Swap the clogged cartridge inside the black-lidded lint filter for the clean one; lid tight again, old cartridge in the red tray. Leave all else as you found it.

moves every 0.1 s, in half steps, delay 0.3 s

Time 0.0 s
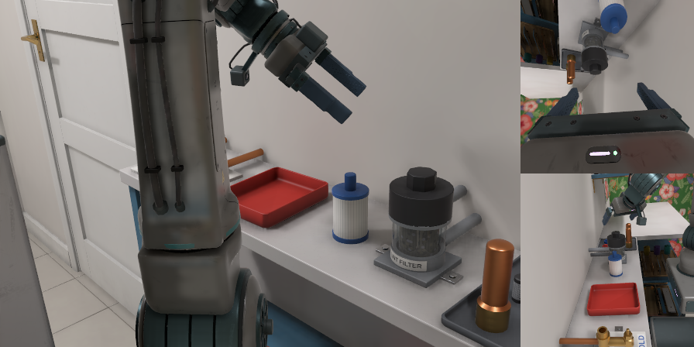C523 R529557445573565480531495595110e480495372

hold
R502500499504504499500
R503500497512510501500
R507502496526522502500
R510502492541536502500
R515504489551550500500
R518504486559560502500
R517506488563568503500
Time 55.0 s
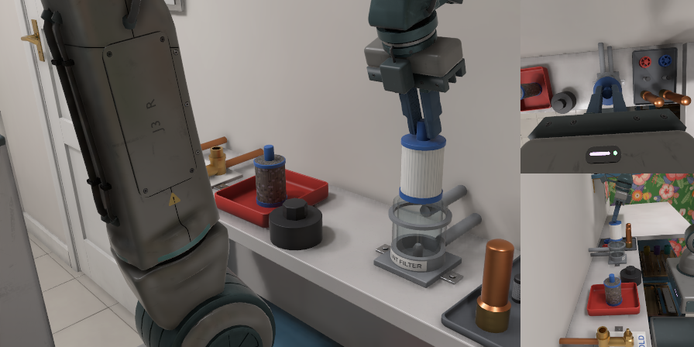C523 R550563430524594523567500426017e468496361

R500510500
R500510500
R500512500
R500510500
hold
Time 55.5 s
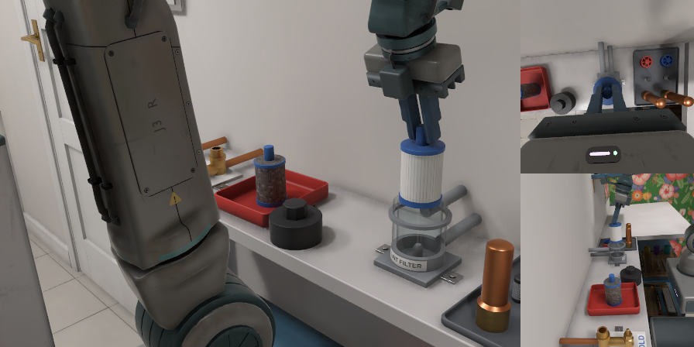C523 R550566430524594523567500426017e469496361

R500502500
hold
hold
R500504498
R500512498
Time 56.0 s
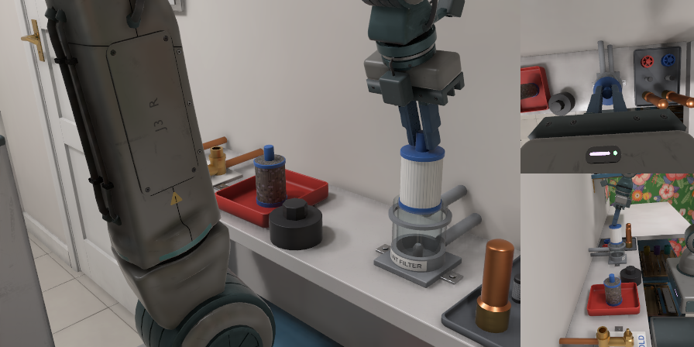C523 R550568430524594523567500426017e469496361

R500526500
R498538500
R498548500
R498554500
R500554500
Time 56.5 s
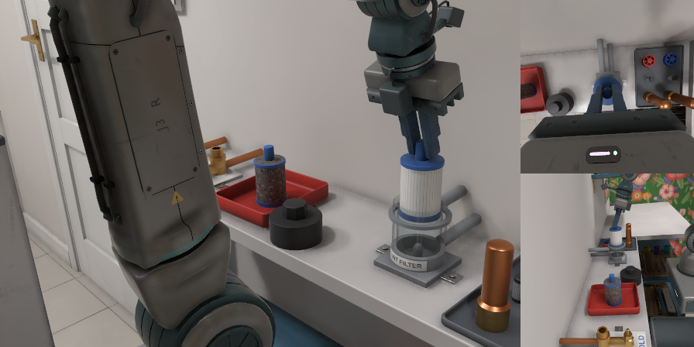C523 R550573430524594523567500426017e470496362

R500548500
R500538500
R500528498
R500516498
R500508500
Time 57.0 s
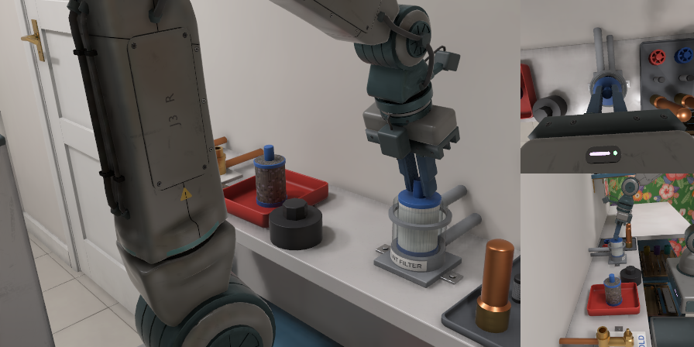C523 R550586430524594523567500426017e474495364

R500504500
hold
hold
R500500500
hold
hold
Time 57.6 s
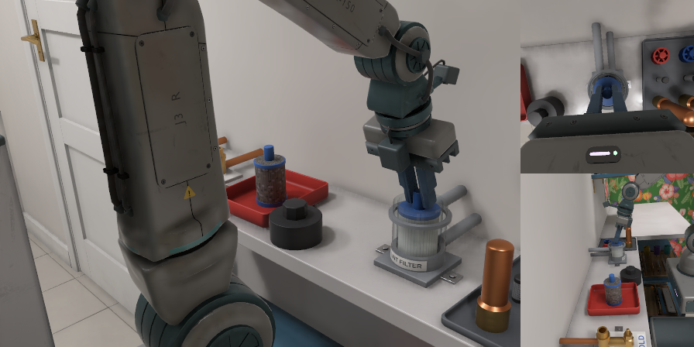C523 R550589430524594523567500426017e475495365

hold
R500500500500500500515
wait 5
R500490500
R500478500500500500503
R495462503498496500500
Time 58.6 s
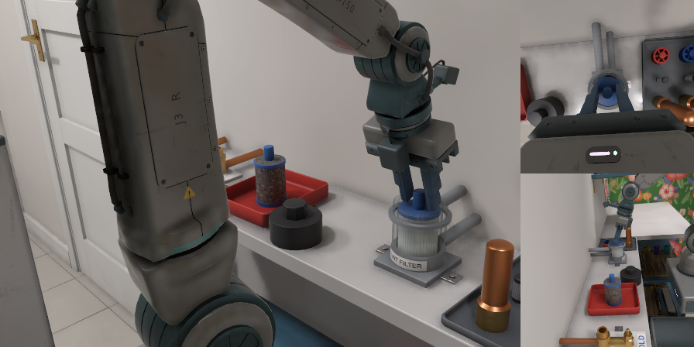C523 R550589430524594523567500426032e475495365

R488452507494488499510
R471454516488472499500
R455466526484454498516
R435482538478436499500
R421496545473422500518
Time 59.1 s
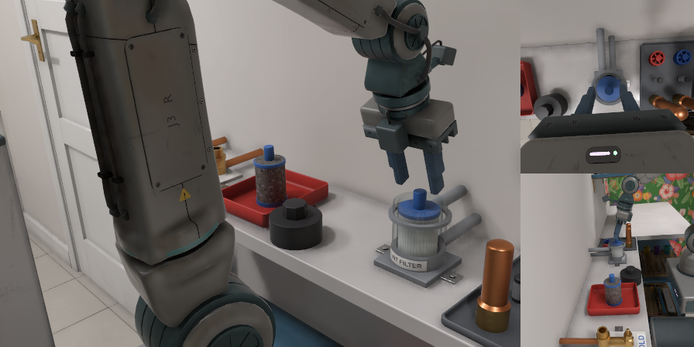C523 R549581431524595522570498429045e472495363

R416504549473414502500
R414506549474412504517
R412508549478410507500
R414510547480412507511
R426520542484424508500
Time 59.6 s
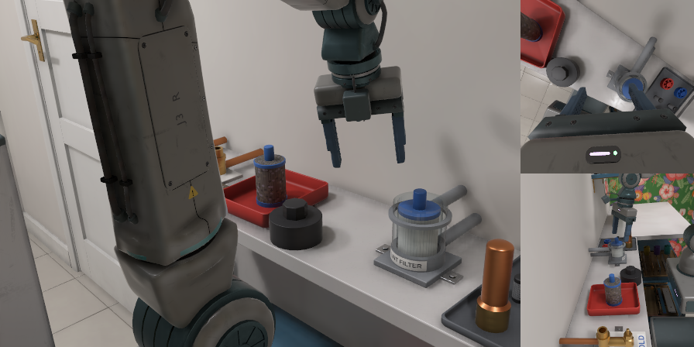C523 R531577441514598513598488485079e474495364

R441534533489438510503
R462548522494458507500
R476554513497476503500
R490546506
R498532500
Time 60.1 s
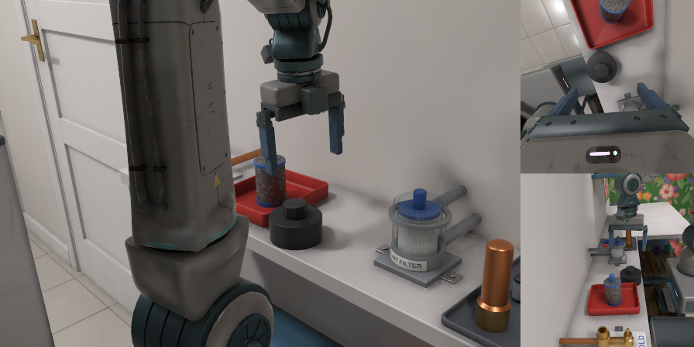C523 R508583453501600501579498561110e482495374

R500516498500500500500
hold
hold
hold
hold
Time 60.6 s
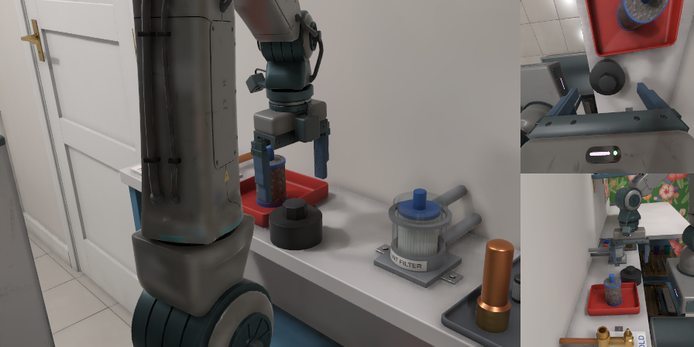C523 R506592454500600500575500566110e484496377

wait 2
R500508500
R500518500
R500530500
R500542500
R500552500
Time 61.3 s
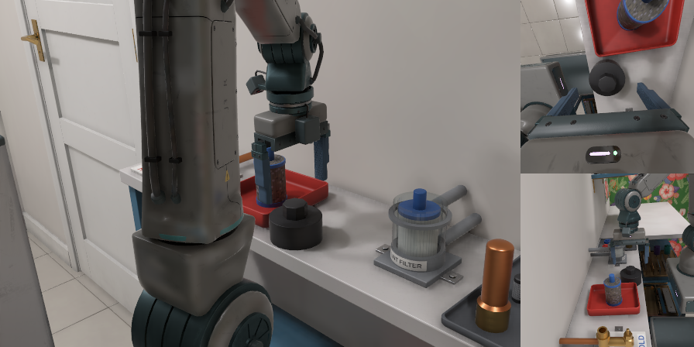C523 R506593454501600500575500566110e485496378

R500556500
R500550500
R500540500
R498528500
R499518498
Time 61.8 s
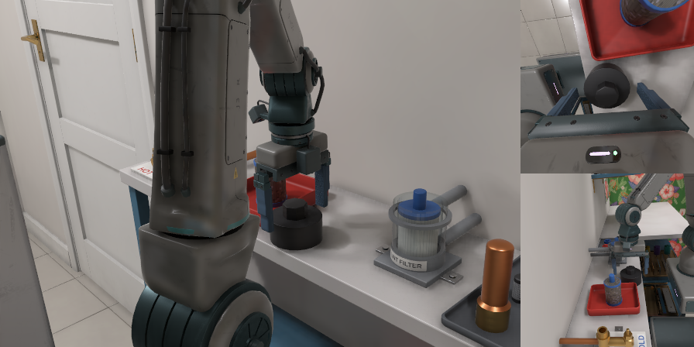C523 R506606454500600500575500566110e489497383

R500508500
hold
hold
hold
R500500500500500500460
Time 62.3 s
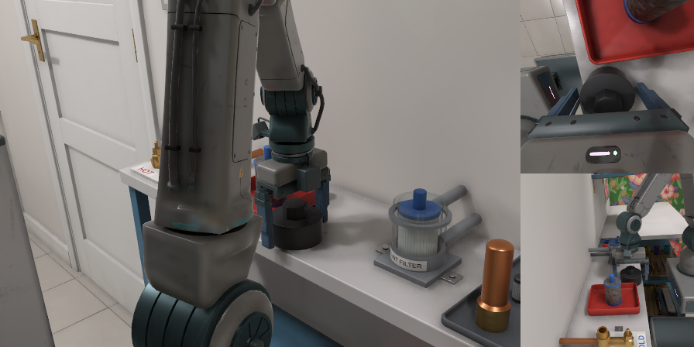C523 R506612454500600500575500566110e491498387

R500500500500500500460
R500500498500500500460
R500498498500500500490
R500494500500500500490
R500484500500500500490
R500464500
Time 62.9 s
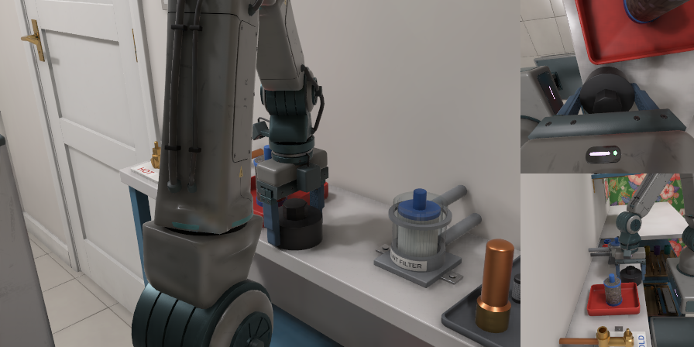C523 R506612454500600500575500566085e491498387

R500444500
R500424500
R502410500
R504406499500498502500
R509410496500494502500
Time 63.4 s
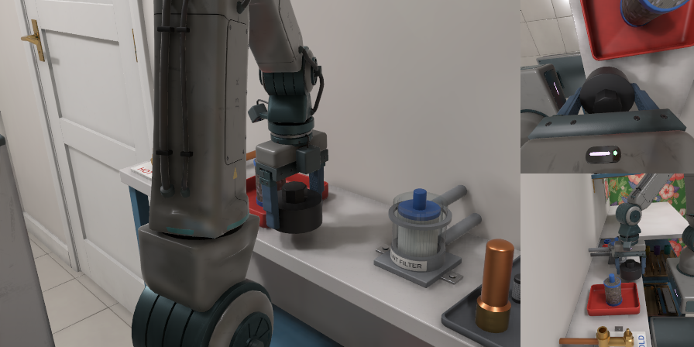C523 R506600454501600500575500566085e487496381

R521426489500484500500
R539446477500470500500
R558468467500456500500
R574486456500442500500
R584498451500432500500
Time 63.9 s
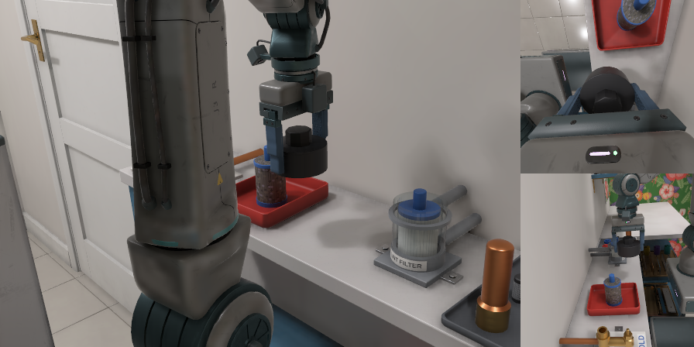C523 R510579452500600500568500573085e482495373

R589502448500428500500
R589504448500430498500
R587506447500430498500
R577510453500436500500
R565518462500448500500
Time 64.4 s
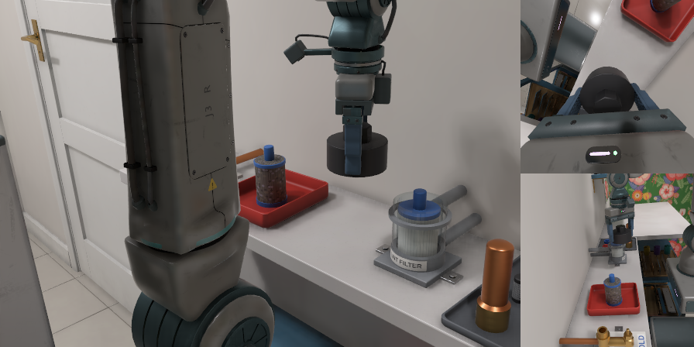C523 R534577438499600500510500599085e482495370

R545526474500462498500
R524532485500478498500
R510530492
R505522497498498500500
R500512500
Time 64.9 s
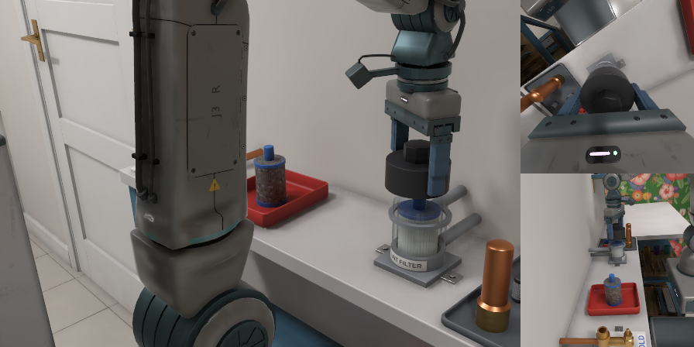C523 R549583429500600501468499595085e487495373

R500506502
hold
hold
hold
R498502500502512500500
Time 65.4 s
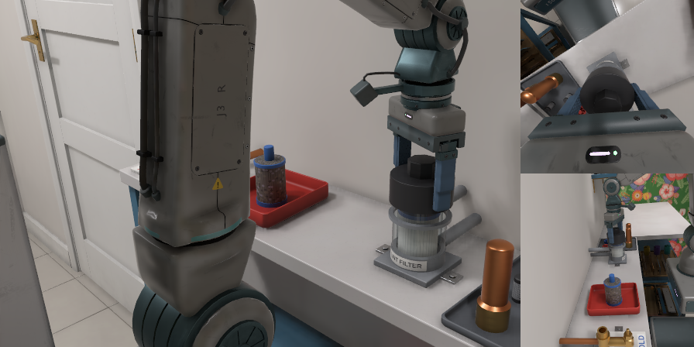C523 R549586429500600500467500594085e489496374

R498504500502528500500
R500504500500538500500
R500506502498544500500
R500506502500548500500
R500504500500552500500
R500502498500552500500
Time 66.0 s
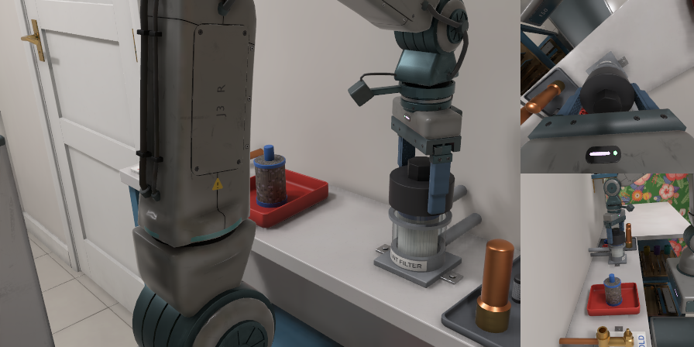C523 R549587429500600500485499599085e489496374

R500504500500552500500
R498504500500554500500
R500502500500558500500
R498502500500564500500
R498502500500572500500
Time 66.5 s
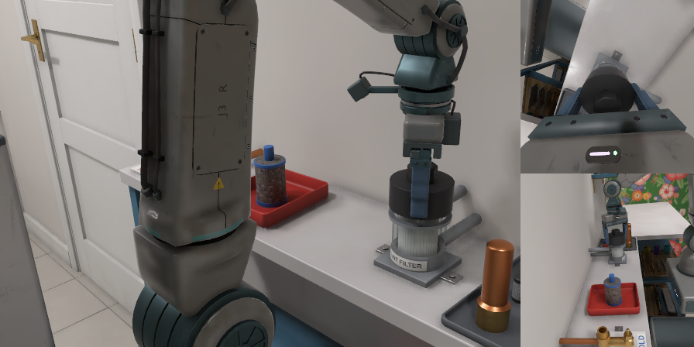C523 R549588429500600500532500595085e489496374

R498504500500580500500
R498504500500588500500
R500504500500598502500
R500504500500604502500
R498504500500606502500
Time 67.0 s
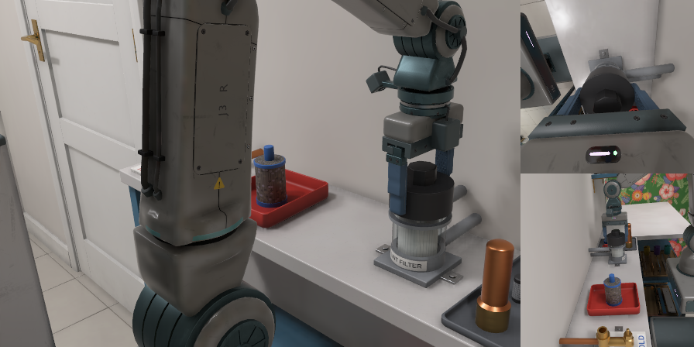C523 R549589430500600500583500556085e489496375

R498504500500608502500
R498504500500608502500
R498504500501608502500
R498504500502608500500
R498504500502608500500
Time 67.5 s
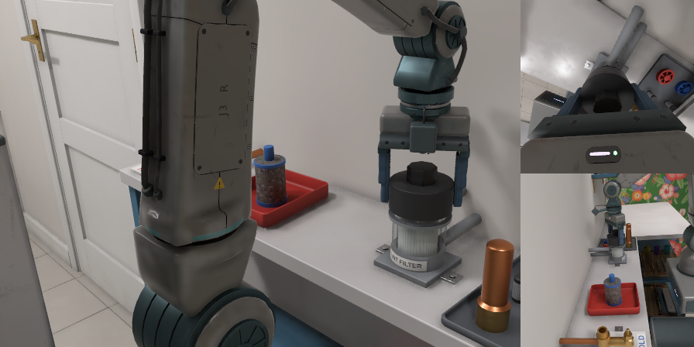C523 R550589430500600500589500454085e489496375

R498504500502606500500
R498504500502606500500
R498504500502608500500
R498504500502608500500
R498504500502608500500
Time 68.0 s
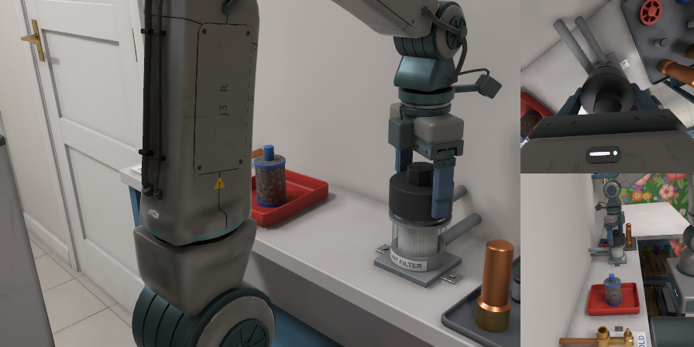C523 R550589429500600500509500400085e489496375

R498504500502608500500
R498504500502608500500
R498504500502608500500
R498504500502608500500
R498504500500606500500
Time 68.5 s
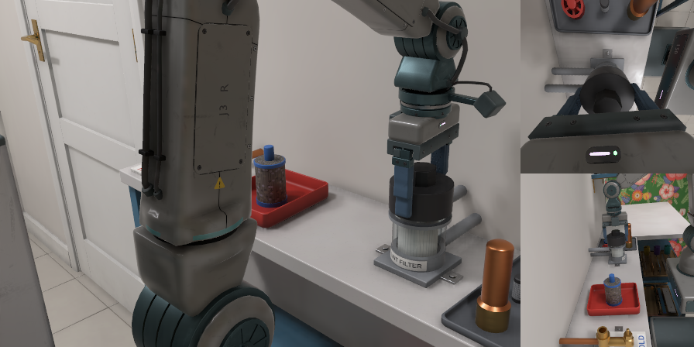C523 R550589429500600500426500432085e489496375

R498504500500596500500
R498504500500580500500
R498504500500548500500
hold
hold
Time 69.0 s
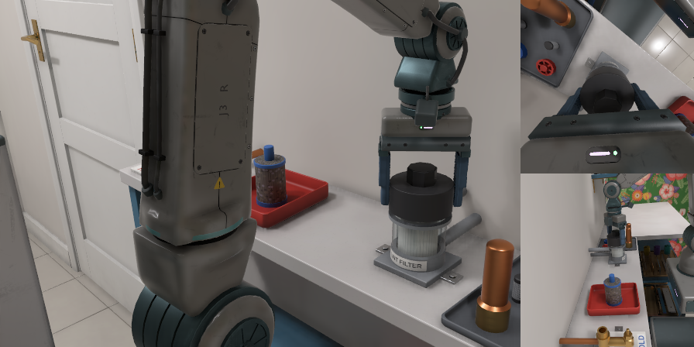C523 R549589429500600500403500524085e489496375

hold
R500500500
hold
hold
hold
R500500500500500500514
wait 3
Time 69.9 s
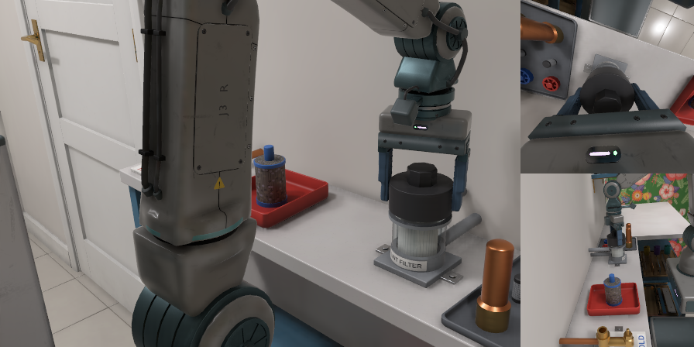C523 R549589429500600500410500544085e489496375

R500500500500488500500
R500502500500456500500
R500502500500426500500
R500502500500406500500
R500500500502396500500
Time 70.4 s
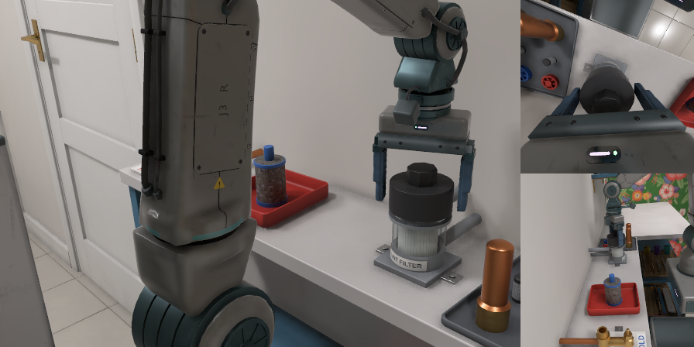C523 R549589429500600500407500536099e489496375

R500500500502392500500
R500500500500392498500
R500500500500392498500
R500500500500392500500
R500500500500392500500
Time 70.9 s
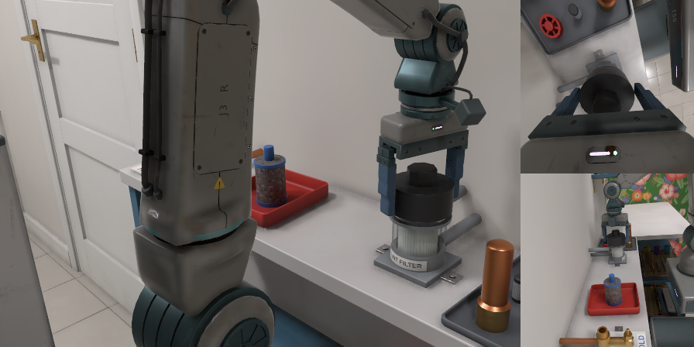C523 R549590429500600500420500439099e489496375

R500500500500392500500
R500498498500392500500
R500500500500392500500
R500500500500392500500
R500500500500392500500
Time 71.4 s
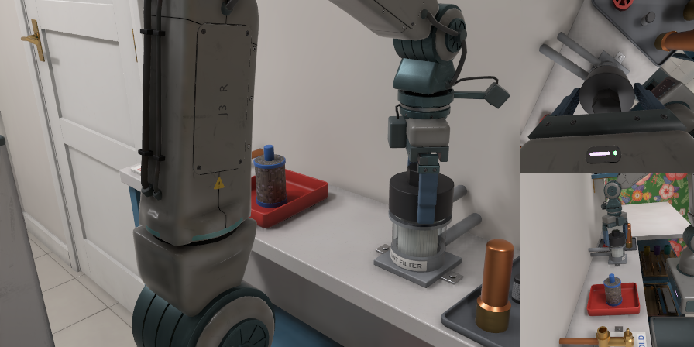C523 R549590429500600500500500400099e489496375

R500500500500392500500
R500500500500392498500
R500500500500392498500
R500498500500392500500
R500500500500392500500
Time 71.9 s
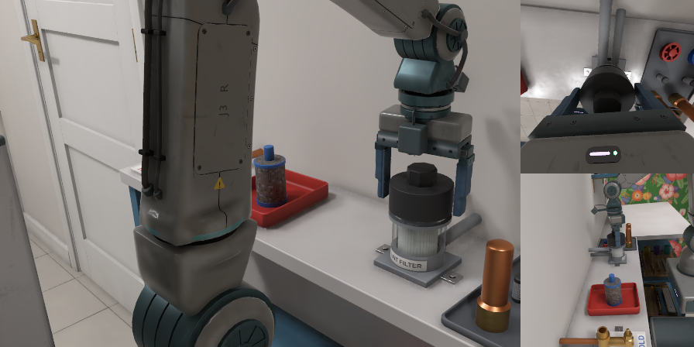C523 R549590429500600500585501447099e490496375

R500500500500392500500
R500500500500392500500
R500500500500392500500
R500500500500392498500
R500498500500392498500
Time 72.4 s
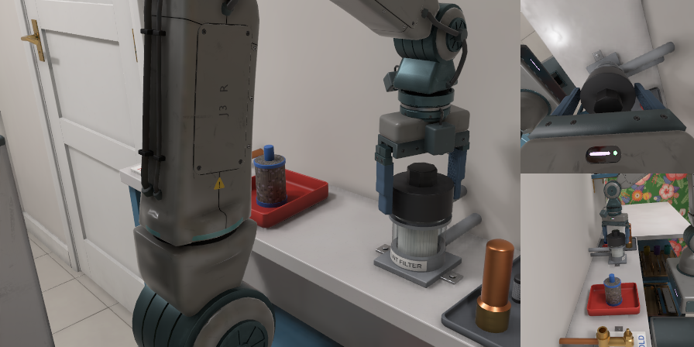C523 R549589429500600500584500554099e490496375

R500500500500392500500
R502500500500396500500
R502500500500408500500
R500500500500428500500
R500500500500462500500
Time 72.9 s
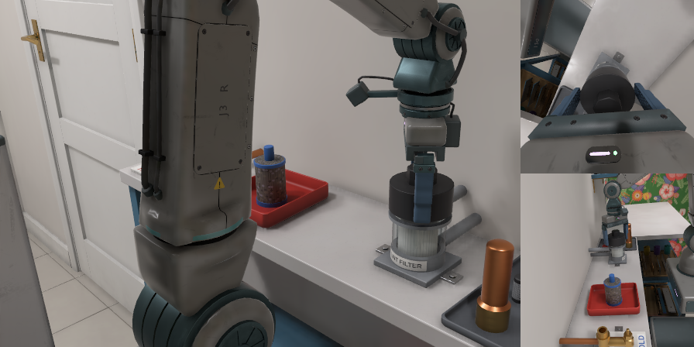C523 R549589429500600500509500600099e489496375

hold
hold
R500500500500500500460
R500500500500500500460
R500500500500500500490
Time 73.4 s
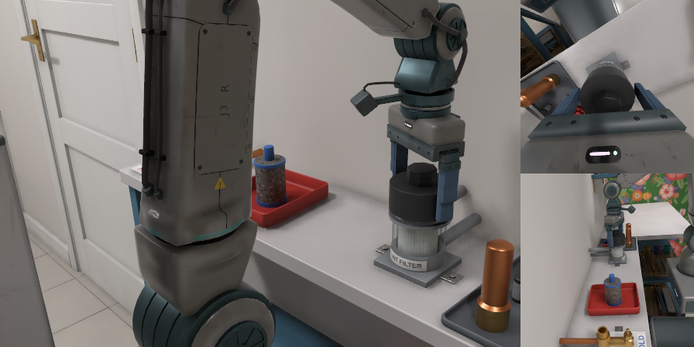C523 R549589429500600500467500594099e490496375

R500500500500502500490
R500500500500514500490
R500500500500544500500
R500500500500574500500
R500500500500594500500
R500500500500604500500
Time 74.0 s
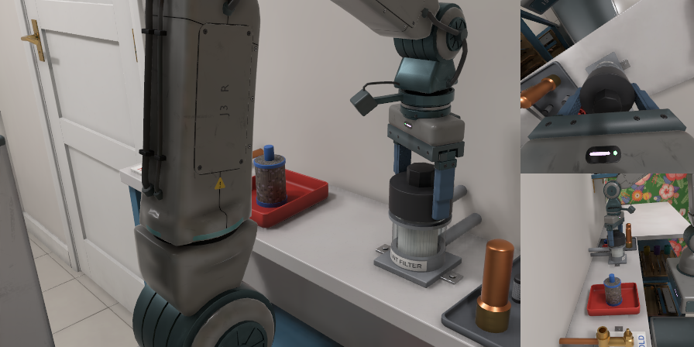C523 R549589429500600500471500596085e490496375

R500500500500608500500
R500500500500608500500
R500500500500608500500
R498500500500608500500
R498500500500608500500
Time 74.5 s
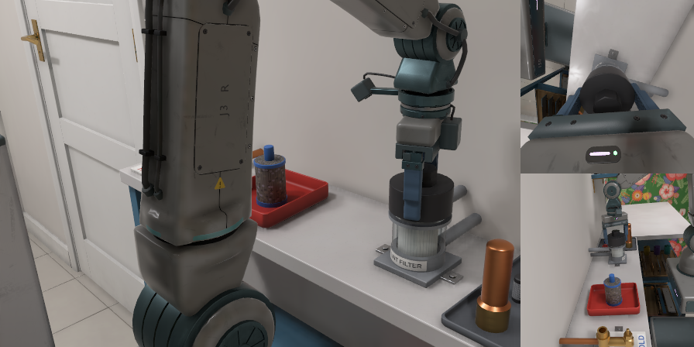C523 R549589429500600500562500579085e490496375

R498500500500608500500
R498500500500608500500
R498500500500608500500
R498500500500608500500
R498500500500608500500
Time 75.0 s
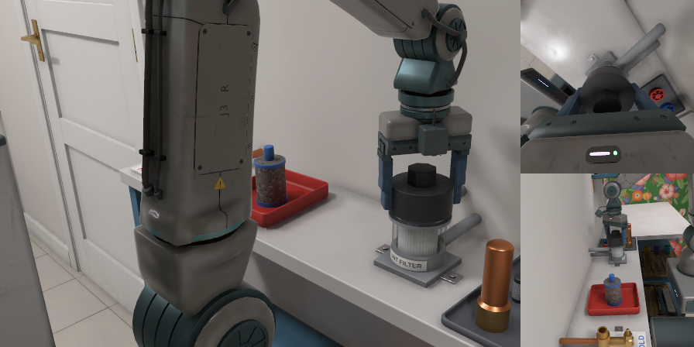C523 R549590429500600500599500489085e490496375

R498500500500608500500
R498500500500608500500
R498500500500608500500
R498500500500608500500
R498500500502608500500
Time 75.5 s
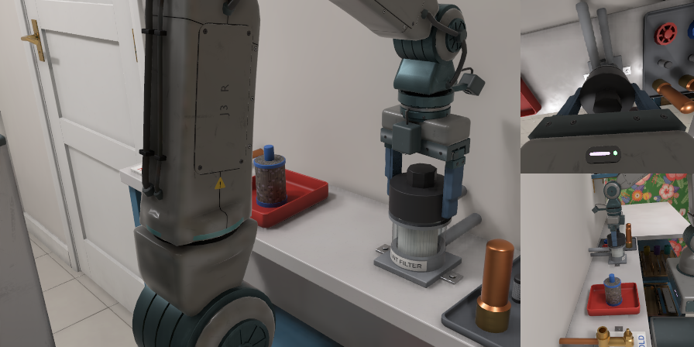C523 R550590429500600500551500414085e490496375

R498500500502608500500
R498500500502608500500
R498500500502608500500
R498500500502608500500
R498500500502608500500
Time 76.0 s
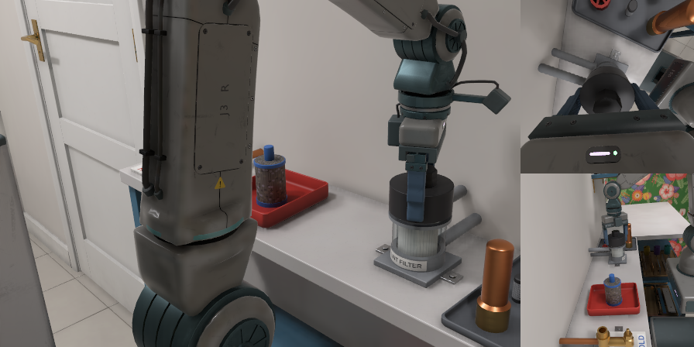C523 R550590429500600500454500411085e490496375

R498500500502608500500
R498500500502604500500
R498500500500594500500
R498500500500572500500
R498500500500536500500
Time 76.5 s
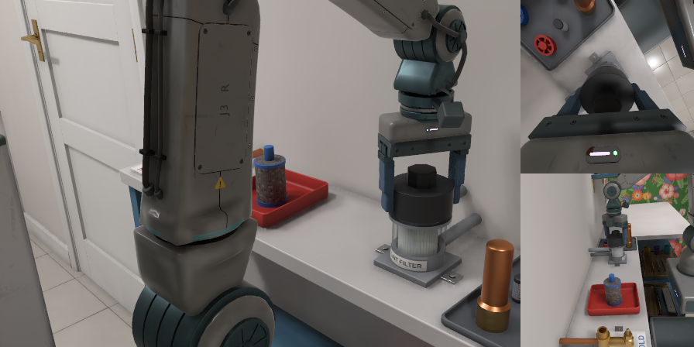C523 R549590429500600500400500502085e490496375

R498500500500510500500
hold
hold
R500500500500500500514
hold
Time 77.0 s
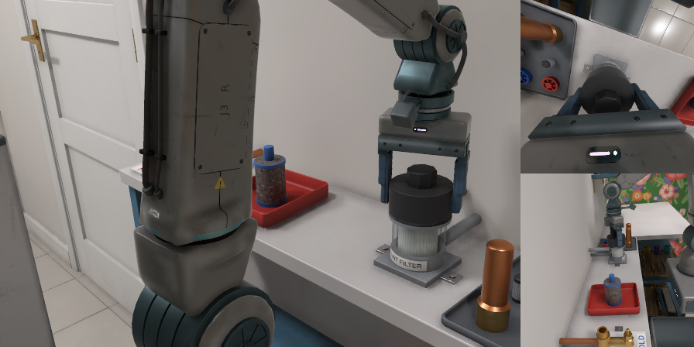C523 R549590429500600500410500544085e490496375

hold
hold
R500500500500486500500
R500500500500456500500
R500500500502426500500
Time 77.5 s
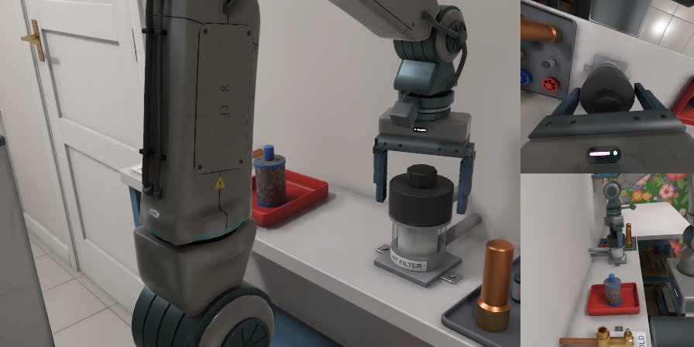C523 R549590429500600500410500544099e490496375

R500500500502406500500
R500500500500396500500
R500500500500392498500
R500500498500392500500
R499498498500392500500
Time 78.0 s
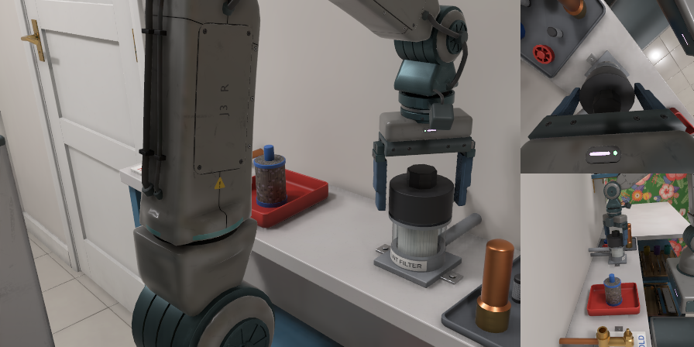C523 R549590429500600501401500486099e490496375

R500500500500392500500
R500500500500392500500
R500500500500392500500
R500500500500392500500
R500500500500392498500
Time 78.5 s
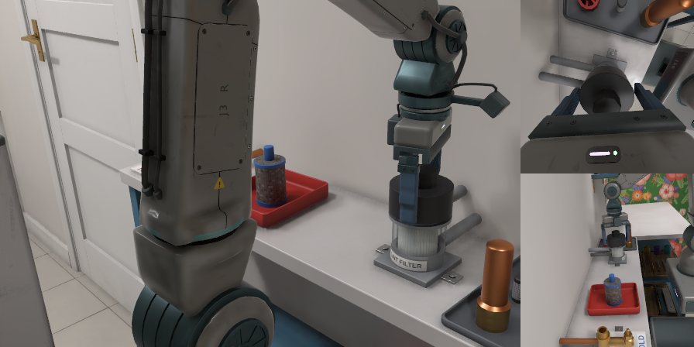C523 R549590429500600500470500405099e490496375

R500500500500392498500
R500500500500392500500
R500500500500392500500
R500500500500392500500
R500498500500392500500
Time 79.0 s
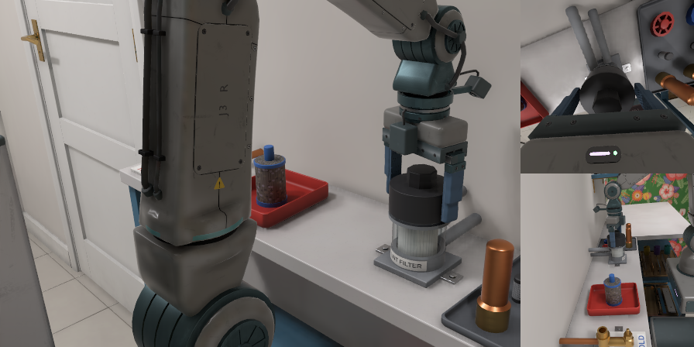C523 R549590429500600500557500418099e489496375

R500500500500392500500
R500500500500392500500
R500500500500392498500
R500500500500392498500
R500500498500392500500
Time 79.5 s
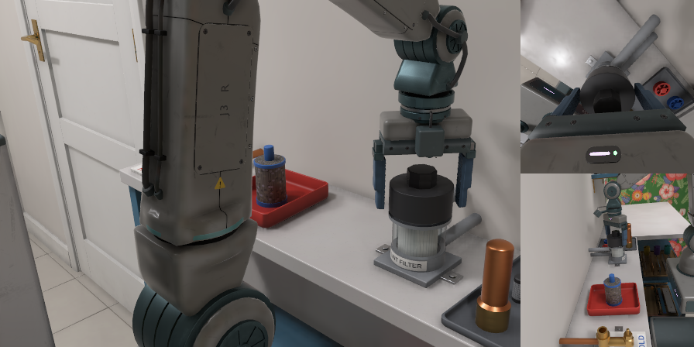C523 R549590429499600500599500516099e490496375

R500500498500392500500
R500500500500392500500
R500500500500392498500
R500500500500396498500
R500500500500408500500
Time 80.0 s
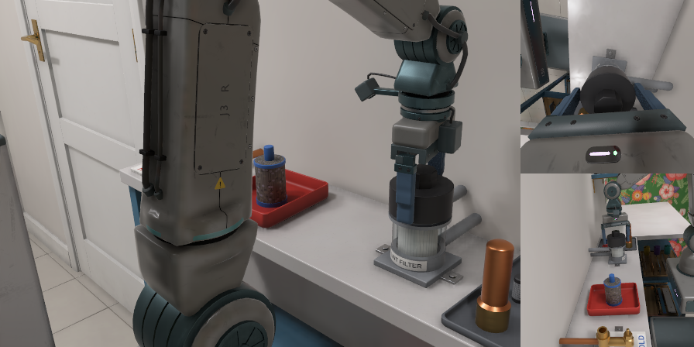C523 R549590429500600500538500592099e490496375

R500500500500428500500
R500500500500462500500
R500498500
hold
R500500500500500500460
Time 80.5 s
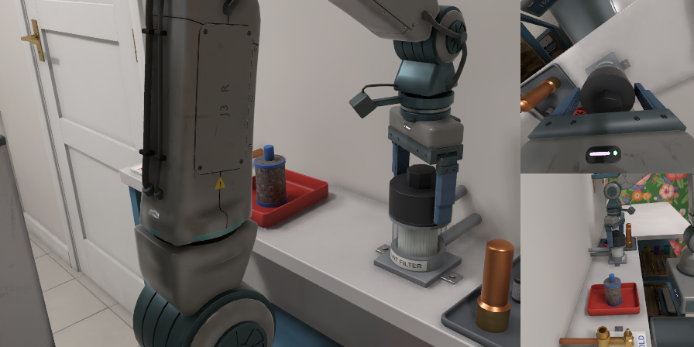C523 R549590429500600500468500595099e490496375

R500500500500500500460
R500500500500502500460
R500500500500502500490
R500500500500512500490
R500500500500544500490
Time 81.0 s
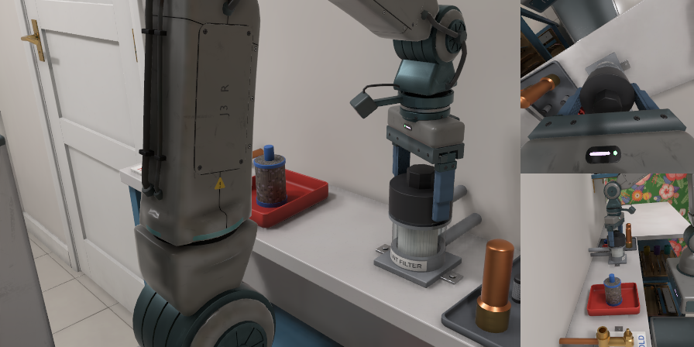C523 R549590429500600500467500594085e490496375

R500500500500574500500
R500500500500594500500
R500500500500604500500
R500500498500608500500
R500500498500608500500
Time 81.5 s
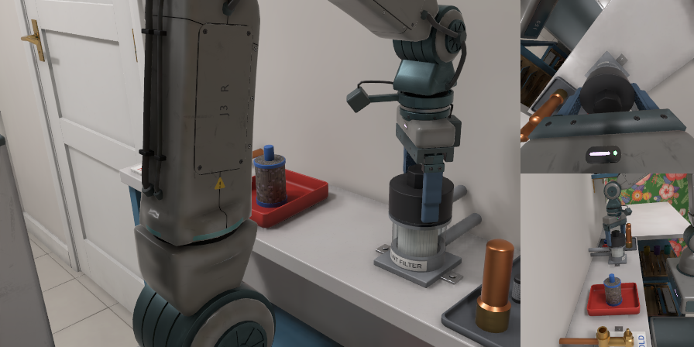C523 R549590429500600500516500599085e490496375

R500500498500608500500
R500500498500608502500
R500500498500608502500
R499500498500608500500
R499500498500608500500
